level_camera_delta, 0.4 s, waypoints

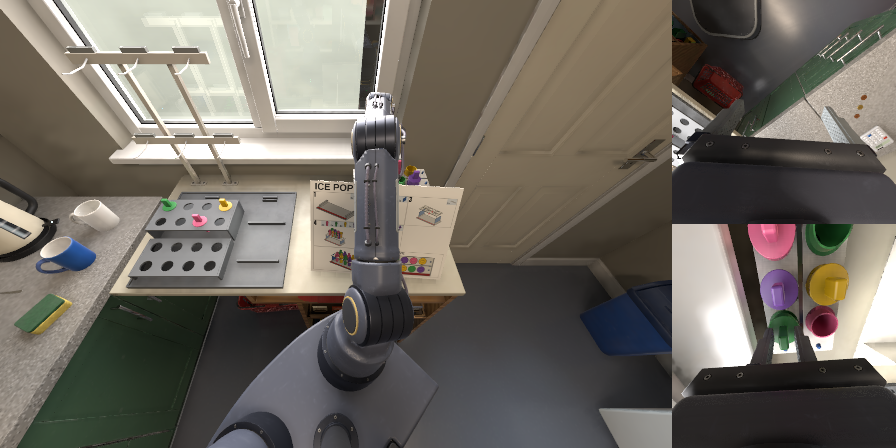R 132 550 708, 0 100 0, -1 0 -100, 28. L -591 367 -137, 0 100 0, -71 0 -70, 110. Base. Head -45 53. Camera 689, 0 80 61, 100 0 0

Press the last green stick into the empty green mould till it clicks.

R496474498 L500500500 E501500
